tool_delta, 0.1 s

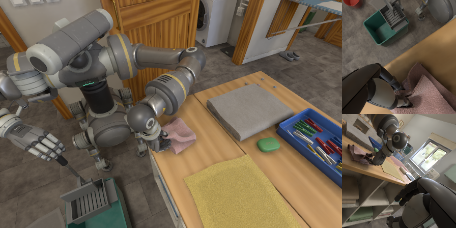R -344 441 256, 33 94 -11, 89 -35 -30, 30, tips 13 18 104, 17 61 106, 3 60 105, -11 61 103, -23 63 92. L -20 521 351, 66 59 47, 49 -81 34, 2, tips 13 -27 106, 17 -42 105, 3 -41 106, -11 -38 102, -23 -40 92. Camera 563, 0 74 67, 100 0 0

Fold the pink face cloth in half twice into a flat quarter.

R500500500500500500499t500501500i500500500m500500500r500500500l500500500 L500495502500500500499t501478493i499508497m501504498r500499500l500500500
